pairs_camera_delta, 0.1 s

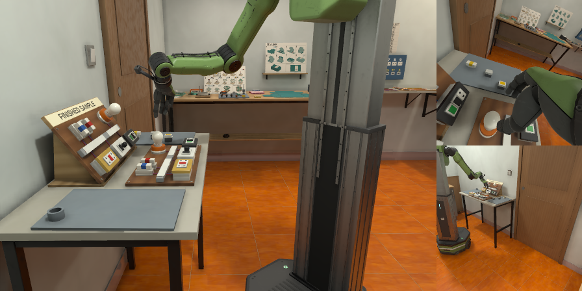R -230 -129 1238, -21 92 33, 21 -28 94, 56, tips 15 11 125, 24 82 125, 7 82 125, -10 40 66. Base. Camera 1200, -1 -96 -28

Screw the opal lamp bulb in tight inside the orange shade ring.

position x=+17 y=-18 z=-14 rotation rx=-0.4 ry=-4.6 rz=+3.5 grip=+1 thumb thumb_x=-1 thumb_y=+0 thumb_z=+0 index index_x=+1 index_y=+0 index_z=+0 middle middle_x=+1 middle_y=+1 middle_z=+0 ring ring_x=+0 ring_y=+0 ring_z=+0 | base forward=+0 left=+0 turn_left=+0.0
